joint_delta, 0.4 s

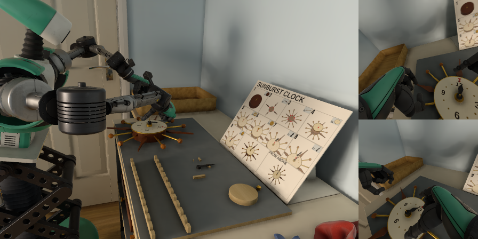R joints 113 58 -105 111 118 -31 28, 505 -35 115, -32 63 -71, 91 42 -3, 71, tips 15 -12 123, 16 103 124, 7 43 74, -10 40 66, -21 40 60. L joints 130 54 -108 132 64 -76 108, 491 112 134, 10 -25 -96, -93 -36 -1, 13, tips 17 -27 107, 17 -67 108, 6 -43 74, -10 -40 66, -21 -39 60. Torso joints 162. Base. Camera 291 -984 457, 30 89 -34, 95 -30 3

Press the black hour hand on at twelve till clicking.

R399485562457588485346501t500500500i500502499m500500500r500500500l500500500 L446381514490437458692501t500500500i500500500m500500500l500500500 B500500500
